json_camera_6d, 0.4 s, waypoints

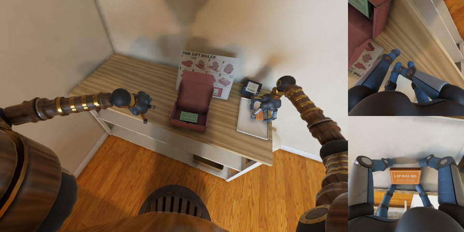R 608 -16 969, 0 57 82, 87 -40 28, 97, tips 0 -59 179, 59 0 179, 0 58 178, -59 0 179. L -164 -63 849, 21 4 98, -30 95 2, 0, tips 0 -28 160, 32 -5 189, -1 -36 190, -25 -4 188. Base. Head 8 55. Camera 1608, 0 -57 -82
{"right": {"position": [0.608, -0.016, 0.969], "rotation": [-0.491, -0.715, 0.499, 0.871, -0.403, 0.280], "gripper": 0.097, "thumb": [0.000, -0.059, 0.179], "index": [0.059, 0.000, 0.179], "middle": [0.000, 0.058, 0.178], "ring": [-0.059, 0.000, 0.179]}, "left": {"position": [-0.164, -0.063, 0.849], "rotation": [0.930, 0.299, -0.214, -0.302, 0.953, 0.021], "gripper": 0.000, "thumb": [0.000, -0.028, 0.160], "index": [0.032, -0.005, 0.189], "middle": [-0.001, -0.036, 0.190], "ring": [-0.025, -0.004, 0.188]}, "base": [0.000, 0.000, 0.000], "head": [0.140, 0.959]}

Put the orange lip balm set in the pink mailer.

{"right": {"position": [0.608, -0.016, 0.969], "rotation": [-0.490, -0.714, 0.500, 0.872, -0.403, 0.280], "gripper": 0.071, "thumb": [0.000, -0.043, 0.179], "index": [0.045, 0.000, 0.179], "middle": [0.000, 0.045, 0.178], "ring": [-0.045, 0.000, 0.179]}, "left": {"position": [-0.163, -0.063, 0.849], "rotation": [0.930, 0.299, -0.214, -0.302, 0.953, 0.021], "gripper": 0.000, "thumb": [0.000, -0.029, 0.159], "index": [0.032, -0.005, 0.189], "middle": [-0.001, -0.034, 0.189], "ring": [-0.033, -0.004, 0.190]}, "base": [0.000, 0.000, 0.000], "head": [0.143, 0.959]}
